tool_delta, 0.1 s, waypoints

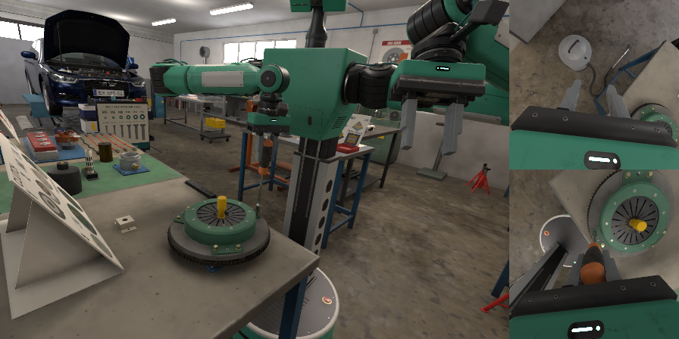R 48 197 691, 0 100 0, -91 -1 -41, 29. L 262 61 362, -12 88 -46, -97 0 26, 45. Base. Camera 445, 3 33 94, 100 -9 0

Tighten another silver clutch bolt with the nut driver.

R499498500500500448471 L500500500 B500500501
